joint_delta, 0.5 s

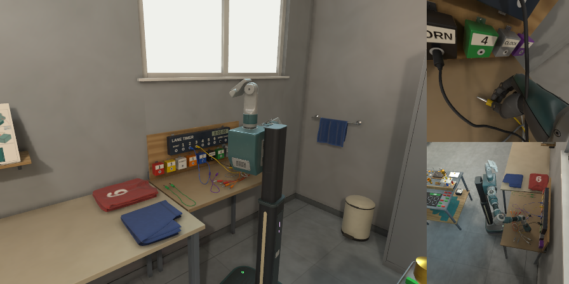R joints 91 81 -124 103 -143 56 -64, 477 -480 833, 15 8 -99, 45 -89 -1, 2, tips 15 38 124, 24 56 126, 6 56 126, -10 40 66, -22 39 60. Torso joints 707. Base. Camera -601 1145 1556, 59 -76 -26, -79 -61 0

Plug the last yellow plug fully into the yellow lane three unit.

R488492497491492490514521t500489501i500510500m500510500r500500500l500500500 B500500500
